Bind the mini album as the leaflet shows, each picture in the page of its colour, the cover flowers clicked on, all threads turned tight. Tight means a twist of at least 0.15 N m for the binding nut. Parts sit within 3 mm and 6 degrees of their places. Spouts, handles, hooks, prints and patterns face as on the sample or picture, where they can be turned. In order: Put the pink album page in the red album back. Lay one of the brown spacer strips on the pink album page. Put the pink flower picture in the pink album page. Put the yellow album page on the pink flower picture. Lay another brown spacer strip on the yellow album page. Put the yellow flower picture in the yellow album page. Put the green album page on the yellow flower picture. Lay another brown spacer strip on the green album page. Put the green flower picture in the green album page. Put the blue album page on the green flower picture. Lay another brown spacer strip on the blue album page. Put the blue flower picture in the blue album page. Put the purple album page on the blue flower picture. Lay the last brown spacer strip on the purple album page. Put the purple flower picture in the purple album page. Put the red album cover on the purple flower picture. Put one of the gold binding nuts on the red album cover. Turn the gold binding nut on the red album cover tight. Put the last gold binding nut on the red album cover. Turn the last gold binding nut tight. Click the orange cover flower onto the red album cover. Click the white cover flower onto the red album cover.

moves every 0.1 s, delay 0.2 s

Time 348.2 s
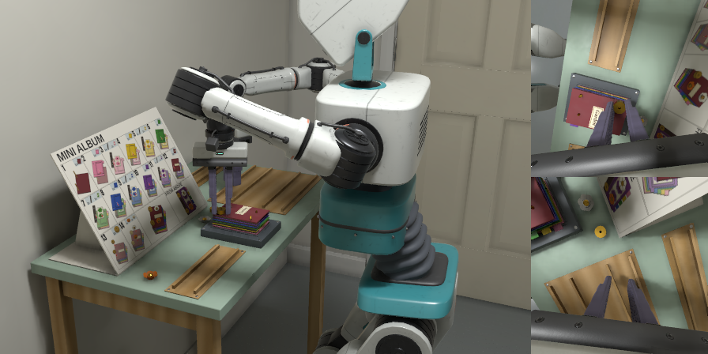C521 R477674687500600500440500580034e540607730 L474670629500600500400500506023e467577558

L500500500500518500500
L500500500500519500500
L500500500500519500500
L500500500500498500500
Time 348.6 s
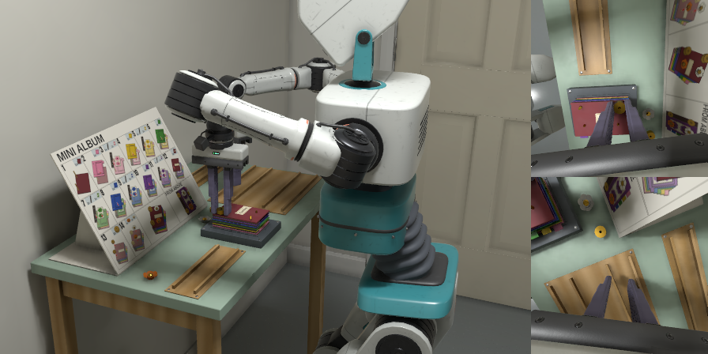C521 R477674687500600500440500580034e539607730 L474670629500600500406500533022e467578558

hold
hold
hold
hold
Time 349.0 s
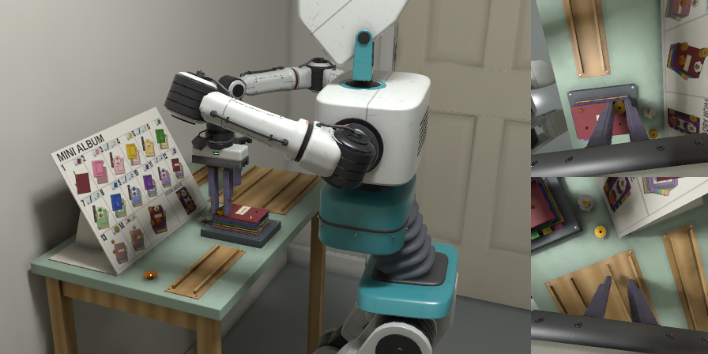C521 R477674687500600500440500580034e539607730 L474670629500600500407500536022e467579558

L500500501500511500500
L500500501500524500500
L500500500500529500500
L500500500500528500500
L500500500500518500500
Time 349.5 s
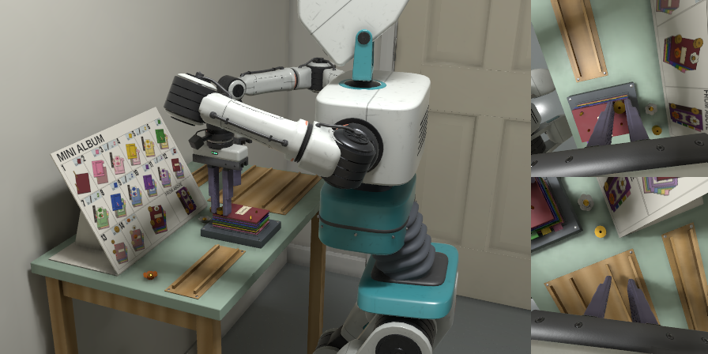C521 R477674687500600500440500580034e539607730 L474670629500600500414500551023e466580558

hold
L500500500
hold
L500500500500501500513
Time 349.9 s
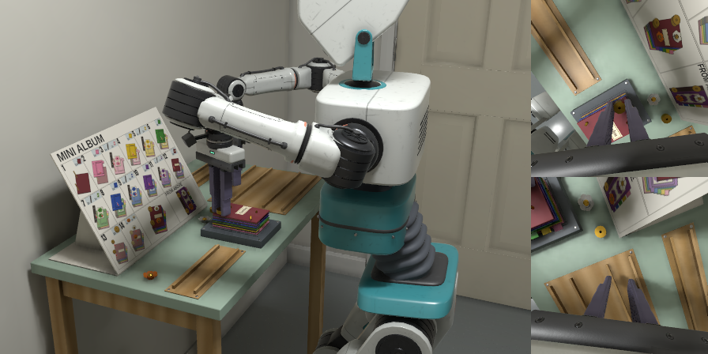C521 R477674687500600500440500580034e539607730 L474670629500600500429500571023e466582557

hold
hold
hold
L500499500
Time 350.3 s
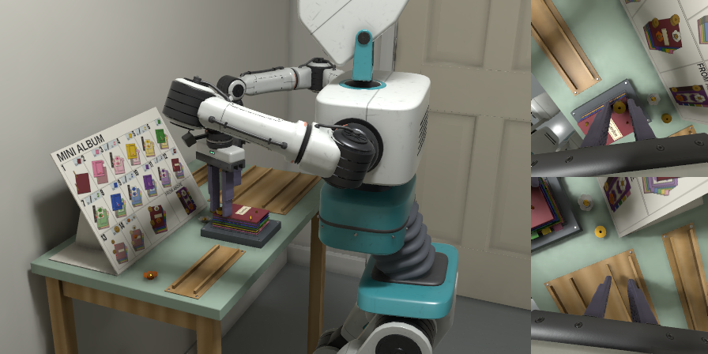C521 R477674687500600500440500580034e539607730 L474670629500600500430500571036e466582557

L499494499
R499500499 L497490496500500500510
R497500493500498500500 L490491484e500493482
R494500485500495500500 L482494471e499495469
R487500471500491500500 L475499461e499500460
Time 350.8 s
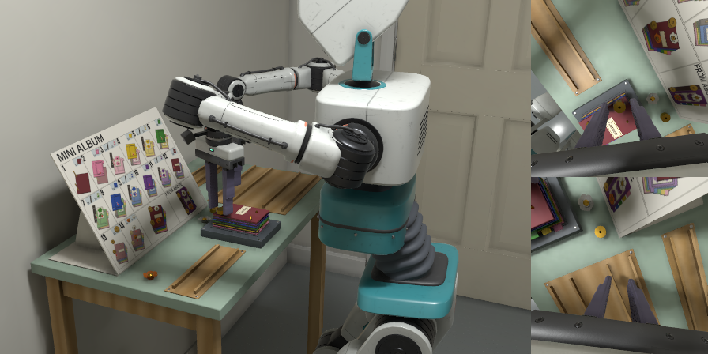C521 R477674687500600500440500580034e539607729 L473668628500600500430500571046e466581556

R482500460500488500500 L471504457500499500500e500504456
R480500455500487500500 L470505455e502506456
R481502457500488500500 L471505455e504507458
R487508471500492500500 L471505455e506508462
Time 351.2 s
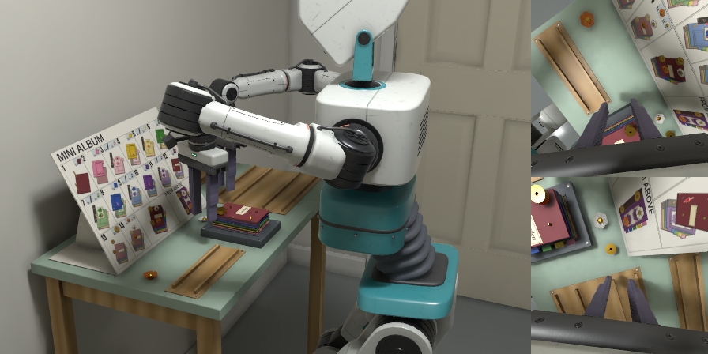C521 R472674675500600500430500571034e530607723 L463667613500600501430499571046e466580539

R494512487500496501500 L471505455499499500500e508509463
R498509497 L471505455e510508465
L472505457e511507469
L475510462e509509476
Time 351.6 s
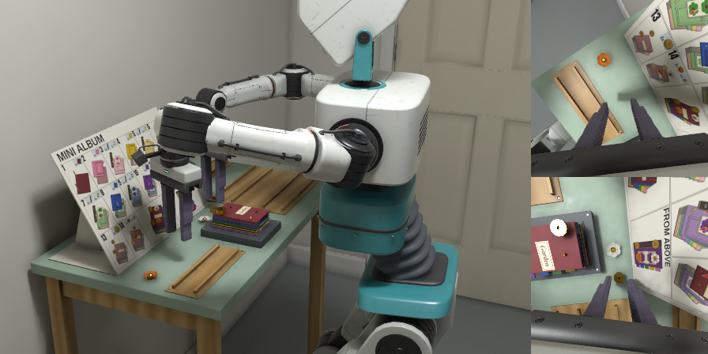C521 R467677662501600501421500562034e520608714 L450669592500600501429500570046e469584521

L480515470499499500500e506510483
L488516483e502508492
L496513494e500505497
L499508499500500501500e499502501
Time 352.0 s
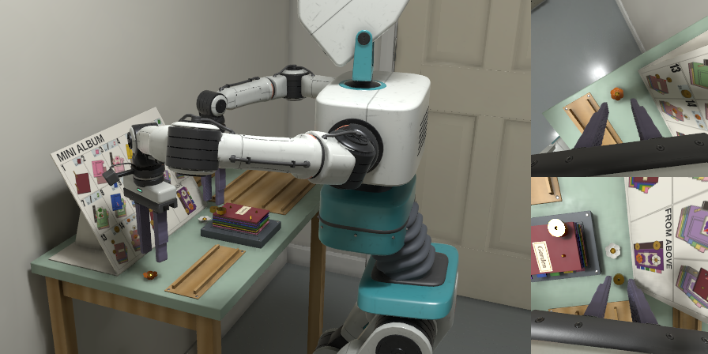C521 R466677662500600500421500562034e520609715 L440674575501600501428500570046e473588510

hold
hold
hold
R501504500
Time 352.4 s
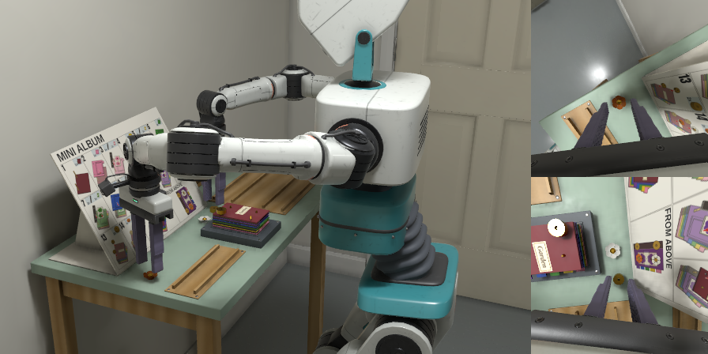C521 R466677662500600500421500562034e520608715 L439677574500600500428500570046e473590509

R501508499
R500511499
R500512499
R500511500
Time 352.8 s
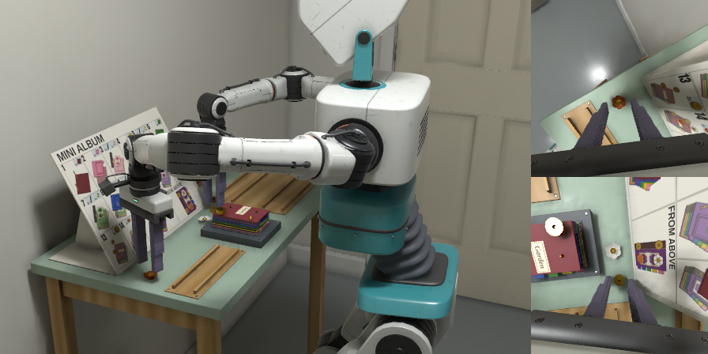C521 R467680662500600500421500562034e520609715 L439677574500600500428500570046e473590509

R500508500
R500505500
hold
hold
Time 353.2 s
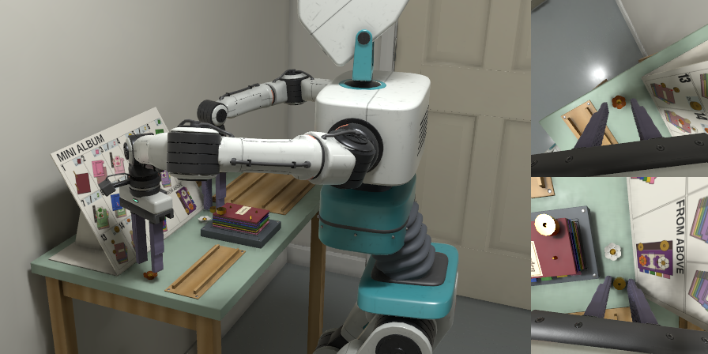C521 R467684662500600500421500562034e520612714 L439677574500600500428500570046e473590509

R500499500500500500487
hold
hold
hold
hold
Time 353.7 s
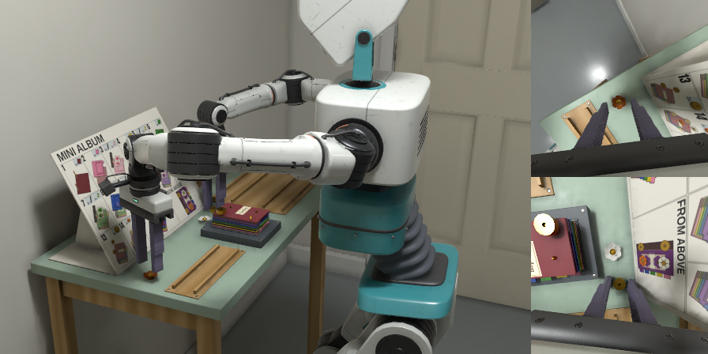C521 R467684662500600500421500562034e520612714 L439677574500600500428500570046e473590509

hold
hold
R500495500500500500495
R500488500
R500476500
